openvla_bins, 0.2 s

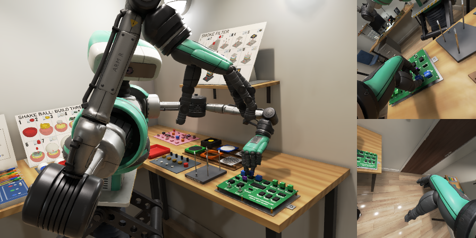R 63 -7 481, 9 97 21, 99 -10 4, 96, tips 15 -12 123, 21 106 124, 4 106 125, -13 107 122, -28 104 102. L 273 195 1022, 3 99 17, 78 -13 61, 4, tips 15 -34 125, 15 -61 125, 7 -45 66, -10 -41 59, -21 -41 54. Base. Camera 486, -9 -97 -21

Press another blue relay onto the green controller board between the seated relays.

128 128 128 128 128 128 255 128 128 128 128 128 128 128 128 128 128 128 128 128 128 128 128 131 128 128 128 128 0 128 128 128 128 128 128 128 128 128 128 128 128 128 128 128 128 128 128
